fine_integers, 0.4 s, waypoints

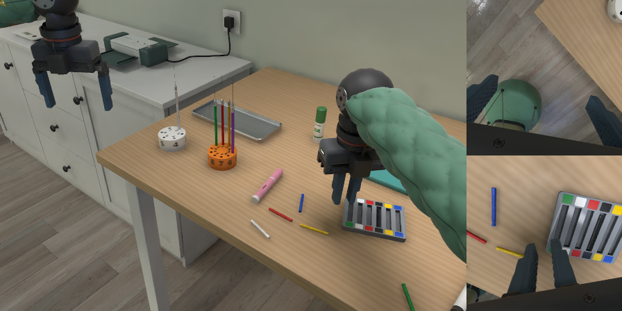R 621 -668 861, 0 0 -100, 23 -97 0, 18. L 705 -136 990, 0 0 -100, 0 -100 0, 110. Camera 40 -518 1338, 82 9 -56, 10 -99 0
62080,-66796,86091,-31186,-3689,-20,1789,70519,-13637,99005,-31391,-17,37,11000

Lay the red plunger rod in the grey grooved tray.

61700,-57299,85510,-28959,-12085,-13,1789,70526,-13687,98990,-31398,-15,20,11000
